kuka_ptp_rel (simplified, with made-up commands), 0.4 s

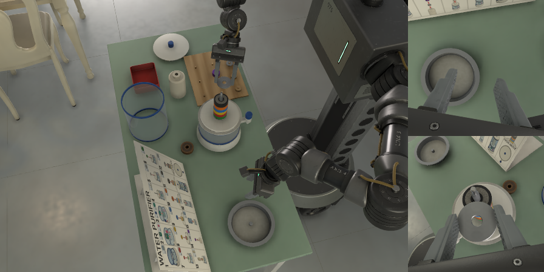R joints 104 30 -106 126 -41 -15 117, 478 -31 1007, 27 58 -77, 91 -42 0, 47. L joints 109 60 -117 122 -60 -11 127, 497 348 942, 32 -13 -94, -38 -92 0, 50. Torso joints 726. Camera 750 748 2077, -12 -47 -87, -97 25 0

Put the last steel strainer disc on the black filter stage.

R: PTP_REL {A1 1.13, A2 -5.60, A3 -0.05, A4 -6.24, A5 0.71, A6 2.36, A7 1.08}
R: GRIP(38.8)
L: PTP_REL {A1 0.18, A2 -0.06, A3 0.06, A4 0.03, A5 -0.17, A6 0.16, A7 0.14}
SET_torso({t1 -1.3})
